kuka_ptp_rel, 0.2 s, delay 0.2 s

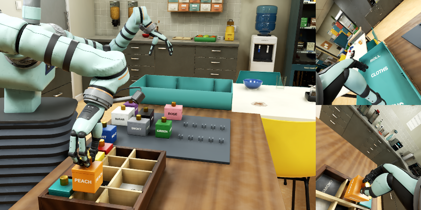R joints 107 114 -121 96 -143 113 -89, 292 -663 135, 0 0 -100, -61 -80 1, 10, tips 11 27 105, 19 49 106, 4 51 106. L joints 61 44 -12 102 94 -136 84, 565 242 240, 0 0 -100, -100 0 0, 81, tips 13 10 103, 18 -89 104, 3 -90 105. Torso joints 244. Base. Camera 357 -1286 438, 12 95 -28, 99 -12 1

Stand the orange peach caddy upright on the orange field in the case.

R: PTP_REL {A1 -0.19, A2 -0.13, A3 -0.50, A4 -0.96, A5 1.99, A6 -1.43, A7 1.17}
R: GRIP(0.0)
